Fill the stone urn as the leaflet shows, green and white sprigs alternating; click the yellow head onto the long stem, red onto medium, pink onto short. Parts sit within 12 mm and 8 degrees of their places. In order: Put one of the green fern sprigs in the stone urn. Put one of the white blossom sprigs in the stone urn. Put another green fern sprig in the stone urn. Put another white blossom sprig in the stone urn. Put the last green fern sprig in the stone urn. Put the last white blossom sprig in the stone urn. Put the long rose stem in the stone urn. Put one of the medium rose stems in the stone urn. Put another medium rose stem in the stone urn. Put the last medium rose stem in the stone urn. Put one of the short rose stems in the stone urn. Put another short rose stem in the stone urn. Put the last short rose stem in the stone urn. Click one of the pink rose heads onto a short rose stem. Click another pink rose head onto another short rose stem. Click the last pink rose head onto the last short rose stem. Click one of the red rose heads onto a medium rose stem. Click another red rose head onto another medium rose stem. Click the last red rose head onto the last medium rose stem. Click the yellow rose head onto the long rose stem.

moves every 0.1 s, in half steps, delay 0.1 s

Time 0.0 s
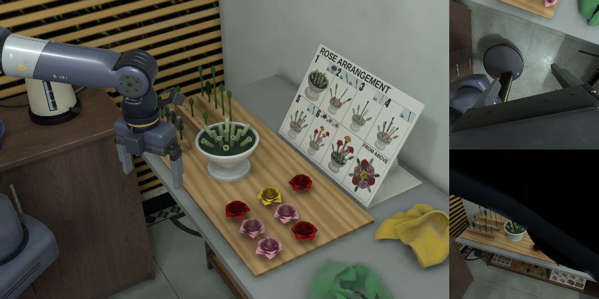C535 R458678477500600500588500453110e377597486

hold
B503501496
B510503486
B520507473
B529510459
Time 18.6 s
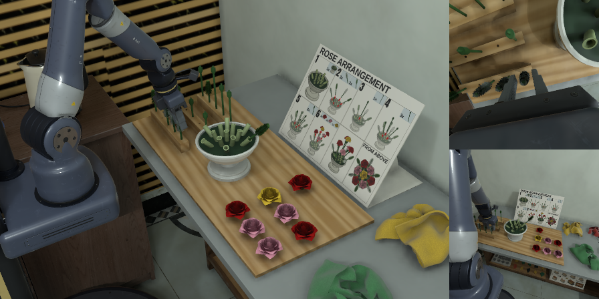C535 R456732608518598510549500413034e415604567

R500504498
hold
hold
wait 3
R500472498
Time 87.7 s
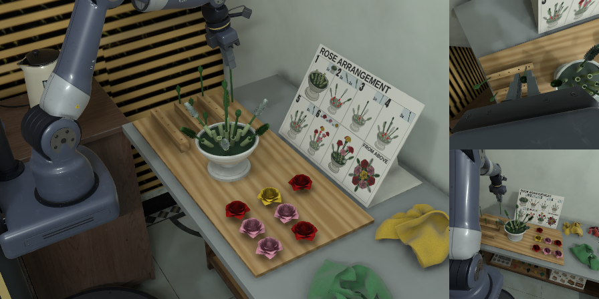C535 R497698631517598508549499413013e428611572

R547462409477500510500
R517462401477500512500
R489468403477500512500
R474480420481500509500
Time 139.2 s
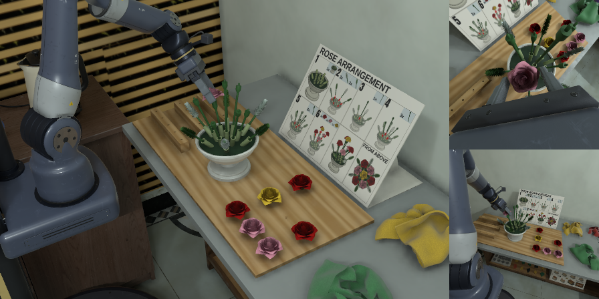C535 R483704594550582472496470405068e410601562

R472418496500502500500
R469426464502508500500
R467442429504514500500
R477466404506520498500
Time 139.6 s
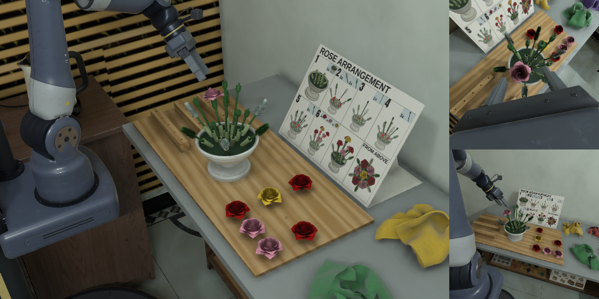C535 R478685594550582471494470405076e401597553

R488486395506522498500
R498504392506526498500
R504514392506528498500
R512522395508528499500
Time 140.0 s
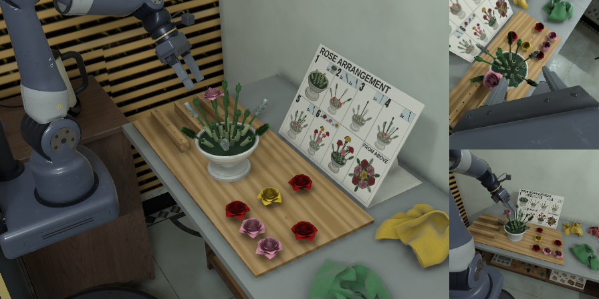C535 R474681572546583468478475406076e391595540

R520528395508530497500
R525534400506532496500
R529540402508532497500
R535544404508532497500
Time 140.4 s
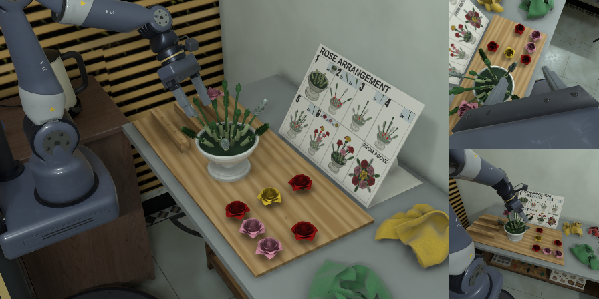C535 R478687549539584463457482412076e390595538

R537546408508532497500
R541550413508532497500
R544552415508532497500
R550554419508532497500
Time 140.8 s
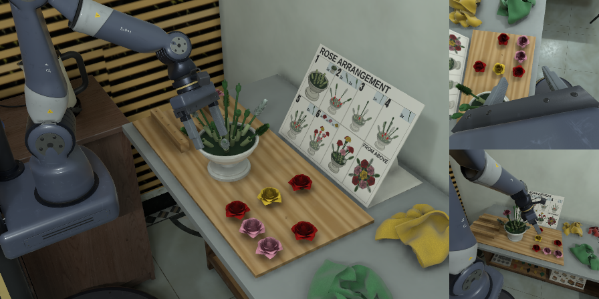C535 R486697530532586461436489424076e400596540

R552558424508530497500
R554562426508528497500
R555564430506528496500
R557566436506526496500
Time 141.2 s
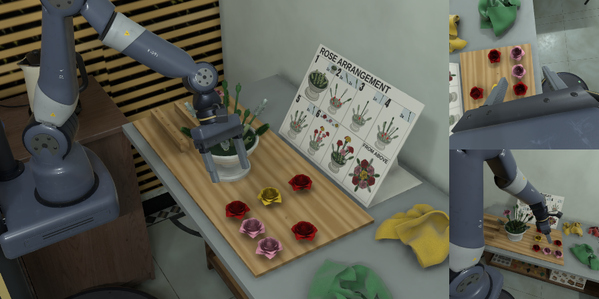C535 R497709513524589460420495440076e420600537

R556568442506524496500
R554572448506522498500
R551572456504518498500
R538562471502510498500
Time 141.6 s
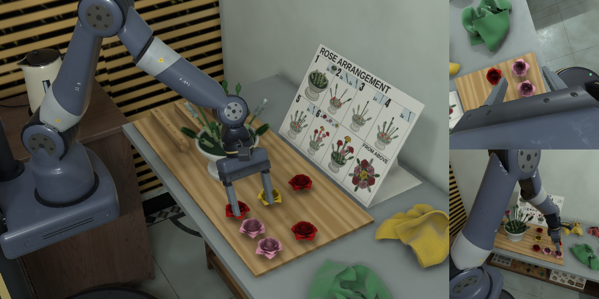C535 R507722501519590461411498454076e440611531

R523552482500504498500
R511536491
R504526496
R500516500
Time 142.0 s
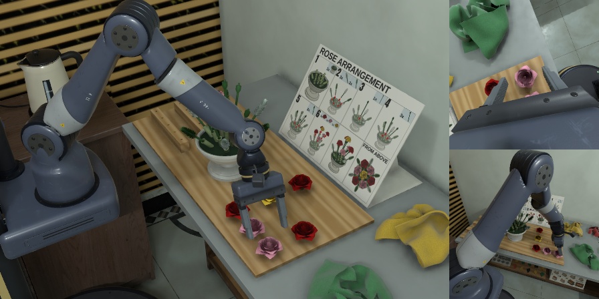C535 R515736495516591461408499461076e450619527

R498512500
hold
R500500500
hold
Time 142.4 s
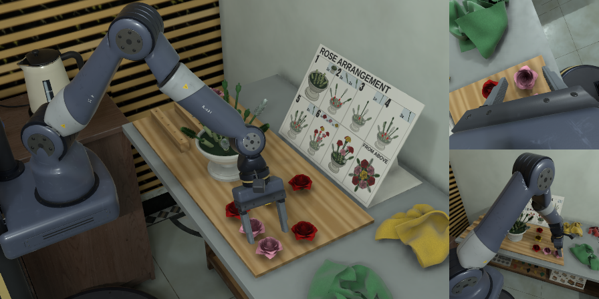C535 R515739495516591461408500461076e451620527

hold
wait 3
R496498502
hold
hold
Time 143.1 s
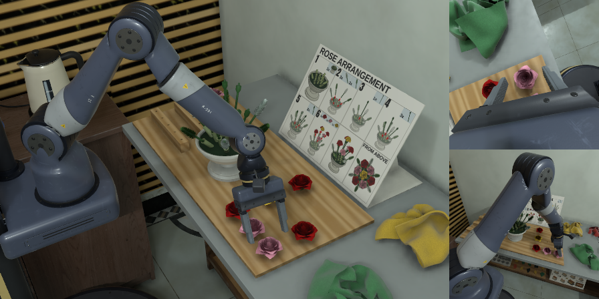C535 R515739495517590461408500461076e451620527

hold
R498518504
R496538506
R498548504
R498548502
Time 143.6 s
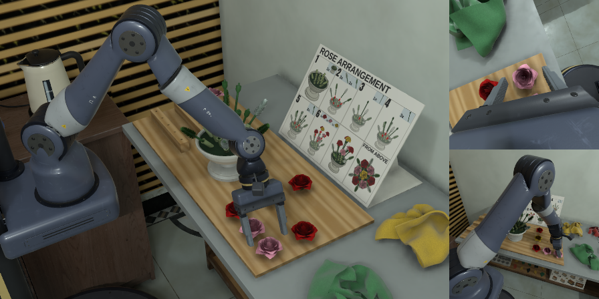C535 R514743496517590461408500461076e453622527

R498536500
R498522500502500500460
R500510500500500500460
R500504500500500500460
